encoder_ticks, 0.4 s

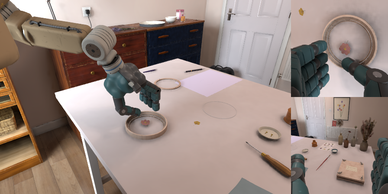R joints 29 27 57 112 -66 -1, 688 -199 296, 50 86 -7, 87 -50 3, 156, tips 0 -96 181, 43 93 184, 14 93 184, -14 93 184, -43 93 184. L joints -39 35 126 11 -67 55, 227 467 67, 32 27 -91, -68 -60 -42, 30, tips 0 18 179, 43 -37 184, 14 -37 184, -14 -37 184, -43 -37 184. Torso joints 745. Camera 350 -106 422, -15 87 -47, 99 16 -4
2382,2352,2702,3318,1302,2035,156,0,-96,181,43,93,184,14,93,184,-14,93,184,-43,93,184,1605,2447,3482,2170,1283,2678,30,0,18,179,43,-37,184,14,-37,184,-14,-37,184,-43,-37,184,745

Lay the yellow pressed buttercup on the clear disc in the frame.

2382,2352,2702,3317,1303,2036,156,0,-96,181,43,93,184,14,93,184,-14,93,184,-43,93,184,1582,2529,3546,2203,1252,2748,30,0,19,179,43,-38,184,14,-38,184,-14,-38,184,-43,-38,184,745
